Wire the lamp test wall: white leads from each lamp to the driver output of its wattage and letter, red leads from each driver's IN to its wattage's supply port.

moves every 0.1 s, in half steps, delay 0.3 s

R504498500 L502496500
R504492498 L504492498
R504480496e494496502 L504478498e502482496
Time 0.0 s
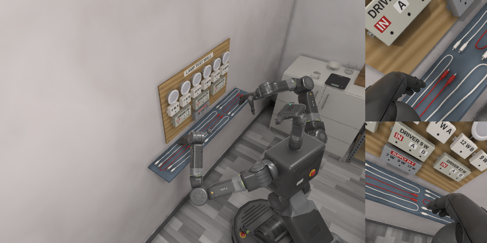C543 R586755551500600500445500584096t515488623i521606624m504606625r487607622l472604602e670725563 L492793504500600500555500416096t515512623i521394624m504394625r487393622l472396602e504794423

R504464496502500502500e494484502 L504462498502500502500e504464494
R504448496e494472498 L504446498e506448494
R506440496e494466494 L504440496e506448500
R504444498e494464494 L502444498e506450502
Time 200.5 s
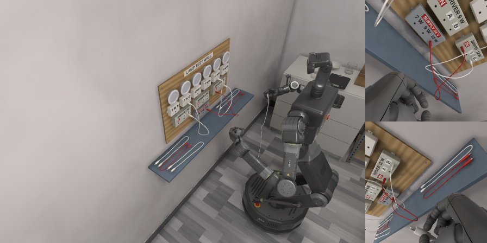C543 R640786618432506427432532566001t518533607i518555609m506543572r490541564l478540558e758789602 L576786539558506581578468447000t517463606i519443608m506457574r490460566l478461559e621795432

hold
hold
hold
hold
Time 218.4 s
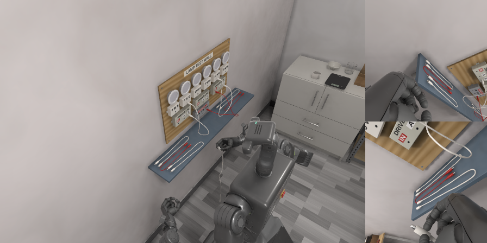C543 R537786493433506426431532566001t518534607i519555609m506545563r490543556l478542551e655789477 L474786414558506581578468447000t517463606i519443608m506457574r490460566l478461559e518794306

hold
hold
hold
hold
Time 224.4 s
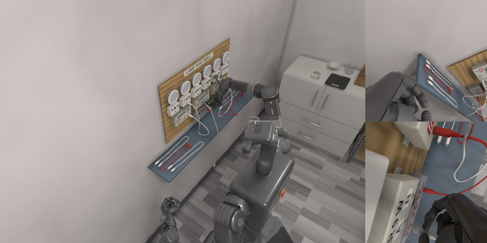C543 R525772581419552471537582544001t519534607i521555610m506545562r489543555l478542550e609715528 L474786414558506581578468447000t517463606i519443608m506457574r490460566l478461559e518794306

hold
Rt502511494i501488492m500500501
R498498500500502500500
R494500502498506498500
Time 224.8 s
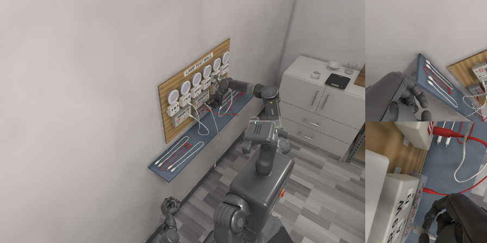C543 R525772581419552471537582544001t519534607i521555610m506545562r489543555l478542550e609715528 L474786414558506581578468447000t517463606i519443608m506457574r490460566l478461559e518794306

R492502506496510494500t501511494i502490493
hold
hold
Ri498488492
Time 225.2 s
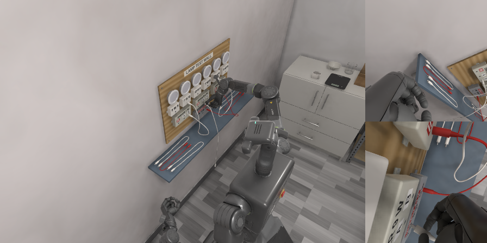C543 R524772581419552472537582543001t519534607i519554609m506545563r489543555l478542550e609715528 L474786414558506581578468447000t517463606i519443608m506457574r490460566l478461559e518794306

hold
hold
hold
hold
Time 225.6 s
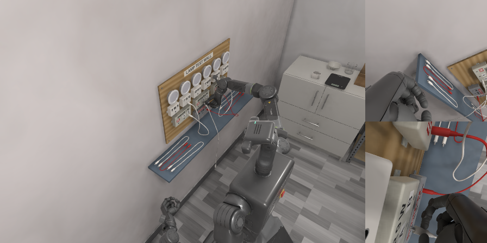C543 R524772582420553474541582541001t519534607i524554610m506545563r489543555l478542550e607715528 L474786414558506581578468447000t517463606i519443608m506457574r490460566l478461559e518794306

R498498498
hold
hold
hold
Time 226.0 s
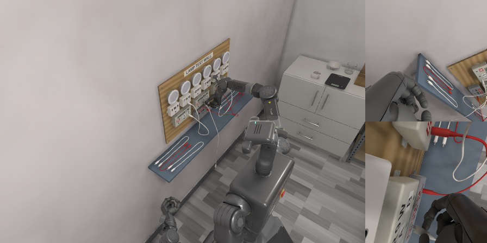C543 R524772582419553474541582541001t518534607i521554609m506545563r489543555l478542550e607715528 L474786414558506581578468447000t517463606i519443608m506457574r490460566l478461559e518794306

R494500500
R490502502
R486502503
R488500505
R492498504t503511494
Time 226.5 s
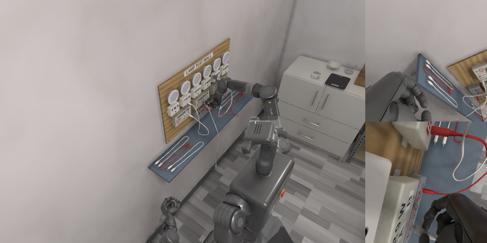C543 R524772582419553474541582541001t518534607i521554609m506545563r489543555l478542550e607715528 L474786414558506581578468447000t517463606i519443608m506457574r490460566l478461559e518794306

Rt503512493i500487491
Rt503514492i501486490
Rt503516491i501484489
Ri502486490
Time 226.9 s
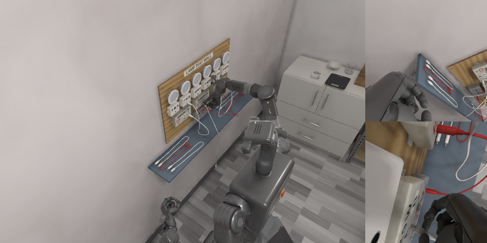C543 R522773583420553474541582541001t519534607i521554609m506545563r489543555l478542550e604715528 L474786414558506581578468447000t517463606i519443608m506457574r490460566l478461559e518794306

Rt503513493i502489493m500500499
Rt503515492i503487491
R500500502500500502500t503518490i503484489
R500496504502502504500t503520488i503482487
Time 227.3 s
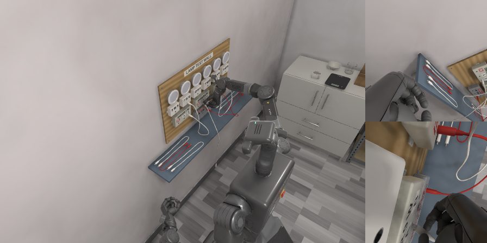C543 R522772583419553474541582541001t519534607i519554609m506545563r489543555l478542550e604715528 L474786414558506581578468447000t517463606i519443608m506457574r490460566l478461559e518794306

R504494504504502504500t503522486i504481486m500500501
R504492506506504506500t503523485i505481485
R506494508506504506500
R506494510506504506500
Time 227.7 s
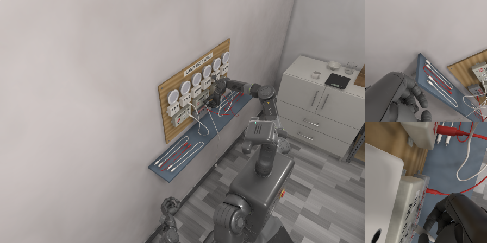C543 R522772583419553474540582541001t519534607i519554609m506545562r489543555l478542550e605715528 L474786414558506581578468447000t517463606i519443608m506457574r490460566l478461559e518794306

R504494508504502504500
hold
R500496506
hold
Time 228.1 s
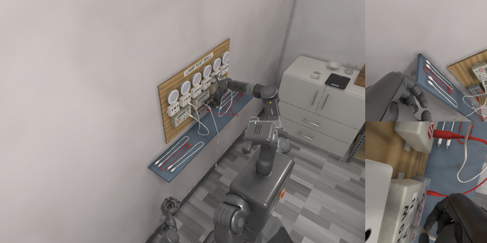C543 R523772584416550478538582543000t519534607i519554609m506545563r489543555l478542550e609715528 L474786414558506581578468447000t517463606i519443608m506457574r490460566l478461559e518794306

hold
hold
hold
hold
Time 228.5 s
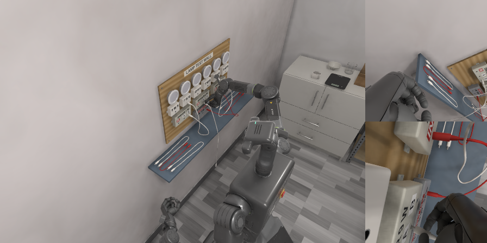C543 R523771584416550478537582544000t519535607i519554609m506545563r489543555l478542550e609715528 L474786414558506581578468447000t517463606i519443608m506457574r490460566l478461559e518794306

hold
hold
hold
hold
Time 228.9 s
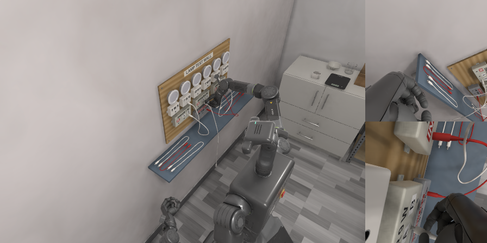C543 R523771584416549478537582544000t519535607i519554609m506545563r489543555l478542550e609715528 L474786414558506581578468447000t517463606i519443608m506457574r490460566l478461559e518794306

hold
R494496508502496502500
R489494512502492502500
R483492513
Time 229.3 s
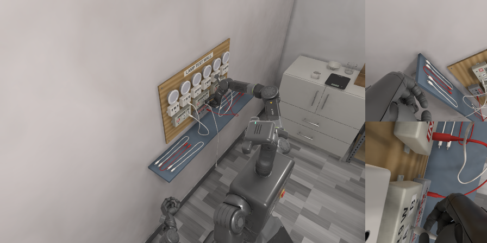C543 R523771584416549478537582544000t519535607i519554609m506545563r489543555l478542550e609715528 L474786414558506581578468447000t517463606i519443608m506457574r490460566l478461559e518794306

R479490513
R479492513
hold
hold
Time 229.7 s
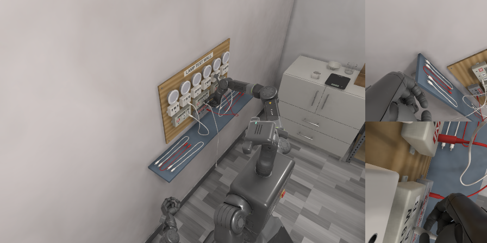C543 R522771585417549475535582545000t518535607i519554609m506545563r489543555l478542550e607716528 L475786414558506581578468447000t517463606i519443608m506457574r490460566l478461559e518794306

hold
R490492504
hold
Rt504520487i505479484
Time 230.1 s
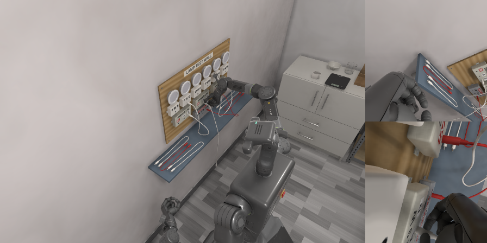C543 R521771586416549476535582545000t518535607i518555609m506545563r489543555l478542550e605716528 L474786414558506581578468447000t517463606i519443608m506457574r490460566l478461559e518794306

hold
R494494502
R502496496
R504496492
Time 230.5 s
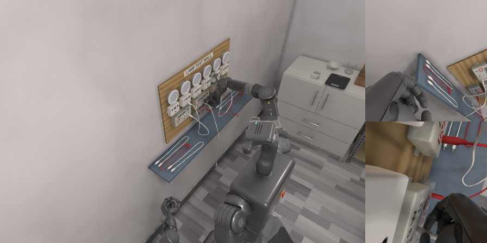C543 R521771586416549476535582545000t518535607i518555609m506545563r489543555l478542550e605716528 L474786414558506581578468447000t517463606i519443608m506457574r490460566l478461559e518794306

R504496492
Re502492498
hold
hold
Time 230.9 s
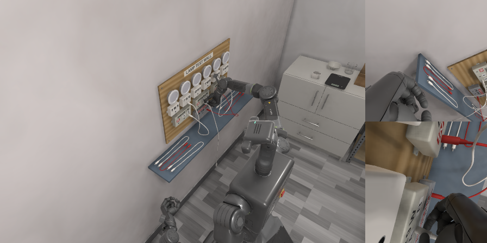C543 R522771586416549476535582546000t518535607i518555610m506545563r489543555l478542550e607716528 L474786415558506581578467447000t517463606i519443608m506457574r490460566l478461559e518794306

hold
Rt502516490i504483488
Rt500506497i501494496
Rt500499500i500501500
hold
Rt500498500i500502500
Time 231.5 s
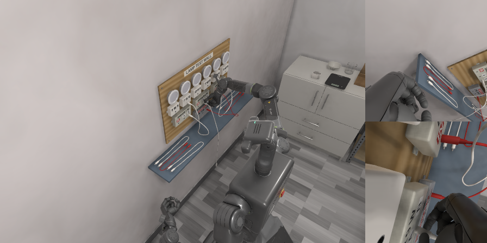C543 R522771586416549476535582546000t519535607i518555610m506545563r489543555l478542550e607715528 L474786415558506581578467447000t517463606i519443608m506457574r490460566l478461559e518794306

R500498496t500497500i500502500
Rt500494501i499507499m500499502r500499501l500499501
Rt499492500i499511498m500499505r500499502l501497503
Rt499496499i499508498m500498507r500498506l501499503
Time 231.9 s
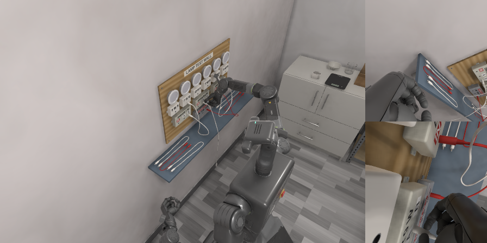C543 R523771585416549476535582546002t519534607i518557610m506545563r489543555l478542550e608715528 L474786414558506581578468447000t517463606i519443608m506457574r490460566l478461559e518794306

Rt499499499i500503499m500499507r500499504l501499506
R502496500m500500506r500499506l501499505
R520490499r500499505l500500503
R542480496l500500502
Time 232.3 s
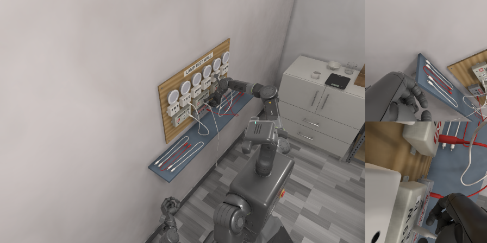C543 R522771585416549476535582546013t518527607i517566608m506544568r490542558l478540553e608715528 L474786414558506581578468447000t517463606i519443608m506457574r490460566l478461559e518794306

R569480473m500500501l500500502
R591486444r500500501
R606492417
R610492405
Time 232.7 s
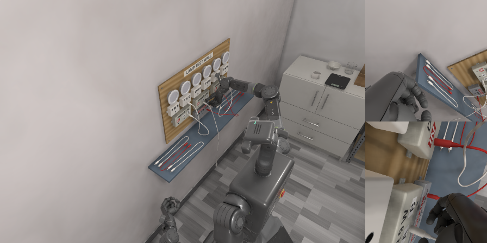C543 R526769585416549476535582546012t518527607i518566608m506543573r490540565l478540558e611714527 L474786414558506581578468447000t517463606i519443608m506457574r490460566l478461559e518794306

R608494403
R602496406
R586498422e566652447
R567498443e534612457
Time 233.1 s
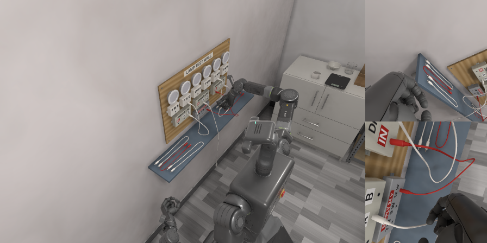C543 R545767572416549476535582546012t518528607i518566608m506543574r490540566l478539559e637721520 L474786414558506581578468447000t517463606i519443608m506457574r490460566l478461559e518794306

R537500470e517550475
R513500487e506518490
hold
R498498500500498498500
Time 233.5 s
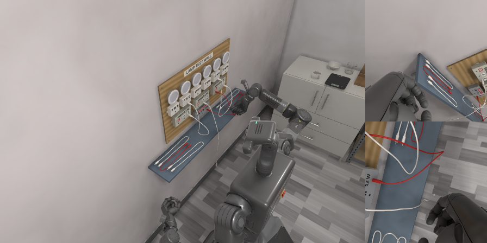C543 R563766556416548477534582546012t518528607i518566608m506543574r490540566l478539559e653749510 L475786414558506581578468447000t517463606i519443608m506457574r490460566l478461559e518794306

hold
hold
R498502500e498508500 L498502500
R496510500e494522502 L498510500e500508500
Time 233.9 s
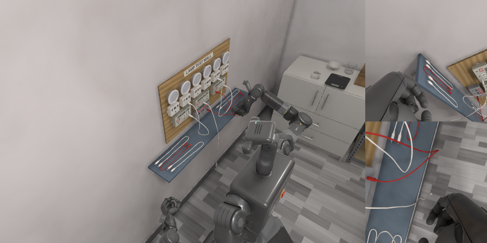C543 R565766555416549476535582546012t518528607i518566608m506543574r490540566l478539559e653751509 L474786414558506581578468447000t517463606i519443608m506457574r490460566l478461559e518794306

R496520502e490540504 L498522500e500520500
R496532502e488554503 L496534500e500532500
R496544502e488566503 L496544500e500540500
R496554500498500500500e488574501 L496554500e504546502
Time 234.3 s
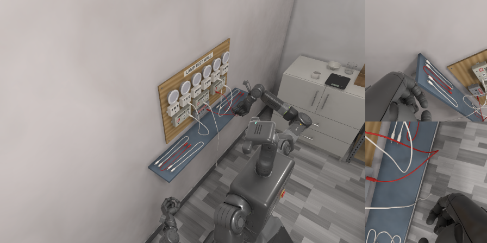C543 R565767555416549476535582546012t518528607i518566608m506543574r490540566l478539559e653752509 L474787414558506581578468447000t517463606i519443608m506457574r490460566l478461559e518794306

R496560500e488578499 L498560502e506548502
R498554500e488574501 L498554502500500498500e504546502
R498548500e488568501 L498550500e502544500
R496544500e488564503 L498546500e502544500
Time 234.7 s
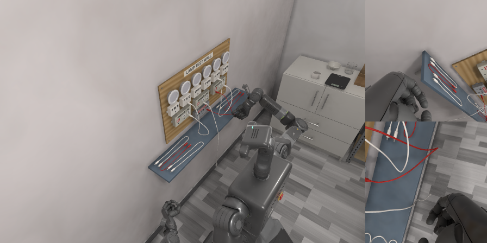C543 R564775555416549475535582546012t518528607i518566608m506543574r490540566l478539559e651764510 L474795414558506581578468447000t517463606i519443608m506457574r490460566l478461559e518802306

R496548500500500498500e488564503 L498548500e502544502
R496548502e488566503 L496548500e502544502
R498546502e488566503 L496548500e502544502
R496546500e488566503 L498548500498500500500e502544502
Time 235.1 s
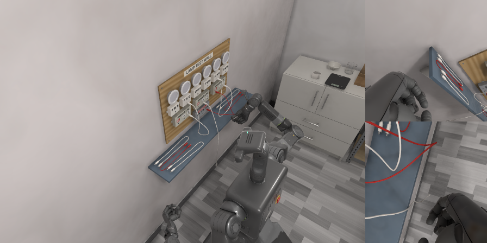C543 R565785555416549475535582545012t518528607i518566608m506543574r490540566l478539559e649778510 L474804414558505581578467447000t517463606i519443608m506457574r490460566l478461559e519811306

R496548500e488566503 L498548500e504544502
R496546500e488566503 L498546500e504544502
R498544500e486564503 L498544500e504542502
R498544500e486564503 L498546500e504542502
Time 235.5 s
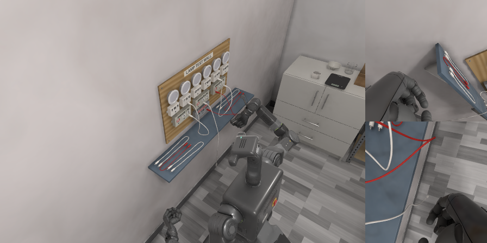C543 R564795555417550475535582545012t518528607i518566608m506543574r490540566l478539559e646790511 L474815414558506581578467447000t517463606i519443608m506457574r490460566l478461559e519819307

R498544500e486564505 L498546500e504542502
R498544502e486564505 L496546500e504544504
R498546500e486566505 L498546502e504544504
R498546500e484566505 L498546502e506544504
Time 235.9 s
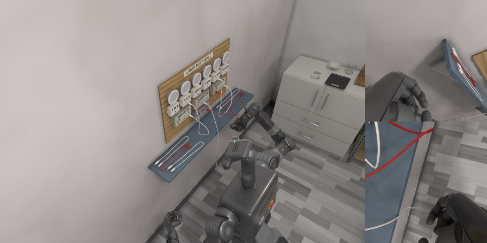C543 R564805555417550475535582545012t518528607i518566608m506543574r490540566l478539559e644803511 L474824414558506581578467447000t517463606i519443608m506457574r490460566l478461559e520827307

R498542498e484564507 L498542500e506542504
R498538500e484564507 L498540498e506542504
R498532500e483560511 L500534498502500500500e506540504
R498522498e483550511 L500524500e504536504
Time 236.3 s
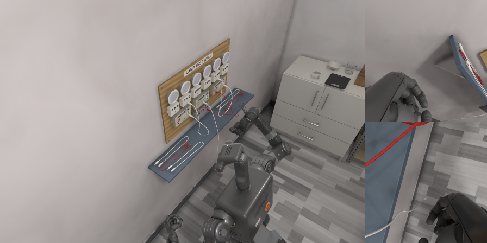C543 R564813555417550475535582545012t518528607i518566608m506543574r490540566l478539559e641816512 L474833415558506581578467447000t517463606i519443608m506457574r490460566l478461559e521836308

R500510498502500502500e488534507 L500512500e502524504
R500498498e494514504
L500500498
hold
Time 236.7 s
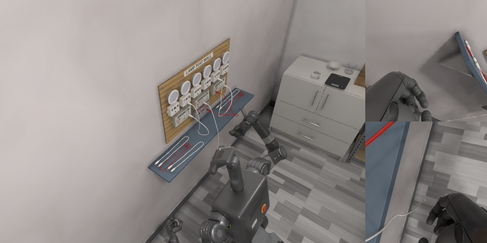C543 R564820555417550475535582545012t518528607i518566608m506543574r490540566l478539559e638827514 L474840414558506581578467447000t517463606i519443608m506457574r490460566l478461559e522843309

L498502500500500500500
hold
R498502500500498498500t499498500i499502500 L498500500
R498510496506492494500e510494494
